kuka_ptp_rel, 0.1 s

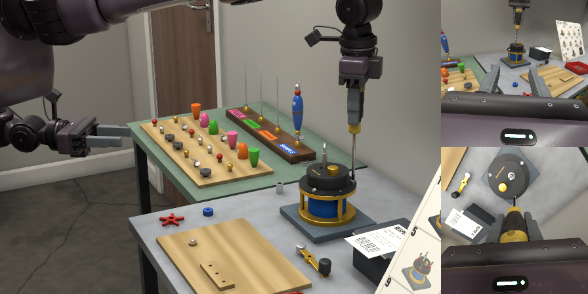R joints 110 58 -120 63 -84 15 162, 525 -502 231, 0 0 -100, 93 36 0, 33. L joints -28 31 -38 120 -13 11 1, 296 -76 162, 50 -87 1, -87 -50 0, 49. Torso joints 784. Base. Camera -629 -1207 693, 69 63 -36, 67 -75 -4

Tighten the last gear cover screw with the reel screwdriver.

R: PTP_REL {A1 0.23, A2 -0.02, A3 0.05, A4 -0.04, A5 -0.28, A6 0.00, A7 -0.08}
R: GRIP(0.0)
